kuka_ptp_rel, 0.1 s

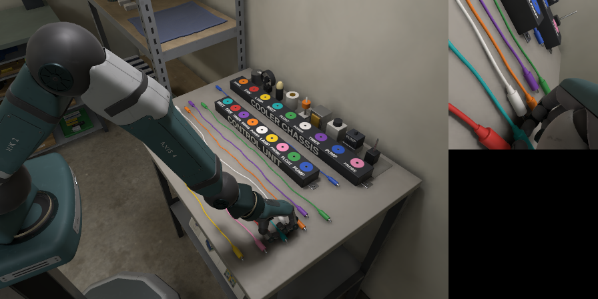R joints 21 39 116 -19 -32, 586 -205 848, 7 -37 -93, 100 8 4, 1, tips 18 34 105, 19 57 107, 6 43 72. Torso joints 624. Base. Camera 349 -540 1537, 23 69 -69, 92 -38 -8

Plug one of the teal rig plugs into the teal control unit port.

GRIP(0.0)
SET_thumb({thumb_x -0.5, thumb_y 1.5, thumb_z -0.4})
SET_index({index_x -0.2, index_y -2.0, index_z -0.2})
SET_middle({middle_x 0.1, middle_y 0.1, middle_z -2.1})
